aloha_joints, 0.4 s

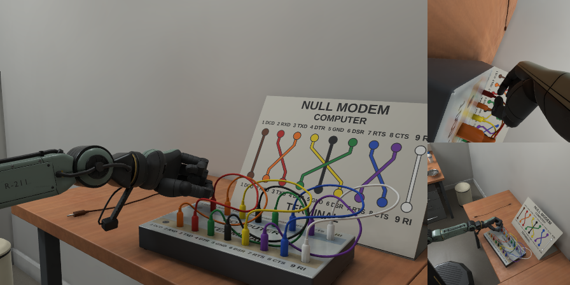R joints 59 -3 97 -9 -15 -69, 347 -542 88, -16 -95 -28, 98 -18 4, 0, tips 22 45 129, 24 69 131, 8 52 89, -13 48 80. Torso joints 694. Base. Camera -465 -399 326, 97 -17 -17, -17 -99 0
[1.038, -0.057, 1.694, -0.156, -0.270, -1.211, 0.00, 0.022, 0.045, 0.129, 0.024, 0.069, 0.131, 0.008, 0.052, 0.089, -0.013, 0.048, 0.080, 0.694, 0.000, 0.000, 0.000]

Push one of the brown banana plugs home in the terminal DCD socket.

[0.976, -0.098, 1.930, -0.113, -0.556, -1.228, 0.06, 0.022, 0.037, 0.128, 0.023, 0.076, 0.131, 0.007, 0.052, 0.090, -0.013, 0.048, 0.079, 0.695, 0.000, 0.000, 0.000]
